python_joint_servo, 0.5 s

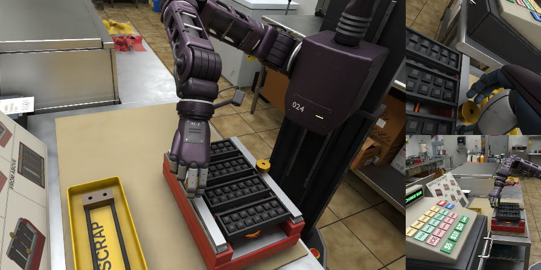R joints 118 32 -116 101 96 -42 24, 529 -19 117, 0 -1 -100, 71 70 0, 39, tips 12 14 105, 20 65 106, 5 65 105, -8 34 55, -18 33 50. Torso joints 537. Base. Camera 797 207 484, -62 -51 -60, -70 71 11
arm.servo_j([2.056, 0.561, -2.019, 1.760, 1.683, -0.734, 0.422])
arm.gripper.move(0.039)
arm.move_thumb(0.012, 0.014, 0.105)
arm.move_index(0.020, 0.065, 0.106)
arm.move_middle(0.005, 0.065, 0.105)
arm.move_ring(-0.008, 0.034, 0.055)
arm.move_little(-0.018, 0.033, 0.050)
torso.move(0.537)
base.move(0.000, 0.000, 0.000)

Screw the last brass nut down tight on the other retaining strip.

arm.servo_j([1.719, 0.466, -1.596, 1.242, 2.236, -1.307, -1.058])
arm.gripper.move(0.027)
arm.move_thumb(0.012, 0.019, 0.105)
arm.move_index(0.020, 0.060, 0.106)
arm.move_middle(0.005, 0.055, 0.105)
